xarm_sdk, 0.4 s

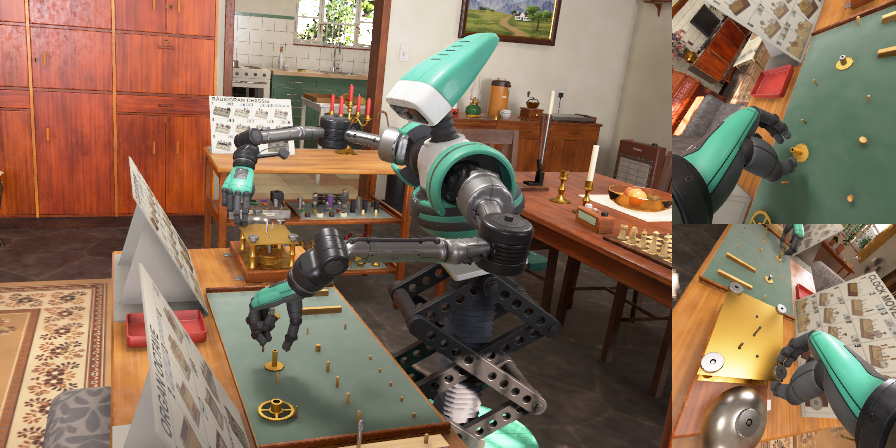R 589 -94 116, 0 -1 -100, 20 98 -1, 30, tips 15 25 124, 23 69 125, 7 70 126, -10 40 66, -21 39 60. L 528 504 63, 0 0 -100, -81 58 0, 30, tips 15 -24 124, 24 -69 125, 6 -69 125, -10 -40 66, -22 -39 60. Base. Camera 603 1579 595, -15 -95 -27, -99 13 8
right.set_servo_cartesian([589.5, -93.9, 115.7, -179.5, 0.2, 168.6])
right.set_gripper_position(264)
right.move_thumb(14.6, 24.5, 124.5)
right.move_index(23.4, 68.8, 125.3)
right.move_middle(6.7, 69.8, 125.8)
right.move_ring(-9.8, 40.4, 65.9)
right.move_little(-21.4, 38.7, 59.9)
left.set_servo_cartesian([528.0, 504.1, 63.5, 180.0, -0.1, -125.5])
left.set_gripper_position(263)
left.move_thumb(14.6, -24.4, 124.2)
left.move_index(23.7, -69.1, 125.3)
left.move_middle(6.2, -69.0, 124.9)
left.move_ring(-9.6, -40.3, 66.1)
left.move_little(-21.7, -39.3, 59.5)
base.move(0.0, 0.0, 0.0)

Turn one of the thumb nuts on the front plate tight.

right.set_servo_cartesian([588.7, -92.7, 114.9, -179.8, -0.3, 219.9])
right.move_thumb(14.5, 24.6, 124.5)
right.move_ring(-9.8, 40.5, 65.8)
right.move_little(-21.0, 39.2, 59.5)
left.set_servo_cartesian([527.9, 504.4, 63.2, 180.0, -0.1, -125.5])
left.set_gripper_position(265)
left.move_thumb(14.9, -24.7, 124.3)
left.move_index(23.2, -69.1, 125.5)
left.move_middle(6.2, -68.2, 124.7)
left.move_ring(-9.6, -40.3, 65.8)
left.move_little(-21.6, -39.3, 59.6)
base.move(-0.1, 0.1, 0.0)
